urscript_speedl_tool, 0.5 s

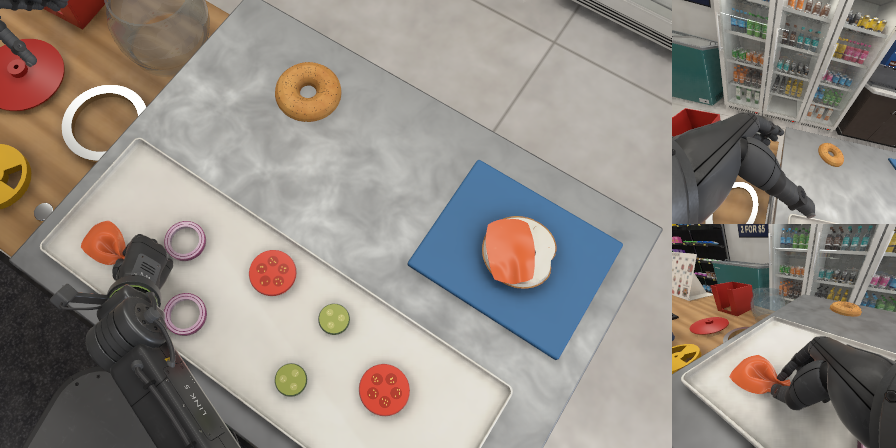R -314 870 274, -54 81 25, 42 1 91, 0, tips 14 31 103, 13 49 104, 6 37 55, -8 34 50, -18 33 45. L -366 647 501, 75 63 -21, -19 -10 -98, 81, tips 13 10 103, 18 -89 104, 3 -89 105, -11 -90 102, -24 -88 86. Base. Camera 1765, -1 94 35, 100 1 0

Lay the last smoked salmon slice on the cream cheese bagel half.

speedl(in_tool([0.031, 0.002, -0.046, 0.00, 0.00, 0.00]), a=5) # right
rq_move(255) # right
set_thumb([0.001, 0.002, -0.001]) # right
set_index([0.000, 0.000, 0.000]) # right
set_middle([0.000, 0.000, -0.002]) # right
set_ring([0.000, 0.003, -0.005]) # right
set_little([-0.001, 0.003, -0.004]) # right
speedl(in_tool([0.000, 0.000, 0.000, 0.00, 0.00, 0.00]), a=5) # left
rq_move(0) # left
set_thumb([0.000, 0.000, 0.000]) # left
set_index([0.000, 0.000, 0.000]) # left
set_middle([0.000, 0.000, 0.000]) # left
set_ring([0.000, 0.000, 0.000]) # left
set_little([0.000, 0.000, 0.000]) # left
set_base([0.000, 0.000, 0.000])
